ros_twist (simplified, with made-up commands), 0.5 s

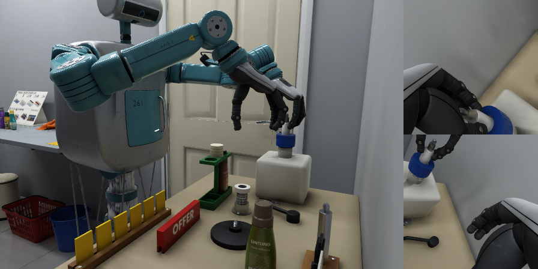R 587 -194 245, 0 0 -100, 82 57 0, 68, tips 15 5 124, 21 88 125, 4 88 125. L 614 38 220, 0 0 -100, -98 20 0, 15, tips 14 -29 124, 22 -59 126, 4 -59 125. Base. Camera 759 -811 333, -44 88 -17, 89 45 1

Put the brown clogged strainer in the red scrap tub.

right_twist: {linear: {x: 0.000, y: 0.000, z: 0.000}, angular: {x: 0.00, y: 0.00, z: 0.00}}
right_gripper: {position: 0.068}
right_thumb: {thumb_x: 0.000, thumb_y: 0.000, thumb_z: 0.000}
right_index: {index_x: 0.000, index_y: 0.000, index_z: 0.000}
right_middle: {middle_x: 0.000, middle_y: 0.000, middle_z: 0.000}
left_twist: {linear: {x: -0.001, y: 0.000, z: 0.062}, angular: {x: 0.00, y: 0.00, z: -0.28}}
left_gripper: {position: 0.000}
left_thumb: {thumb_x: 0.000, thumb_y: 0.000, thumb_z: 0.000}
left_index: {index_x: 0.000, index_y: 0.000, index_z: 0.000}
left_middle: {middle_x: 0.000, middle_y: 0.000, middle_z: 0.000}
cmd_vel: {linear: {x: 0.000, y: 0.000}, angular: {z: 0.000}}
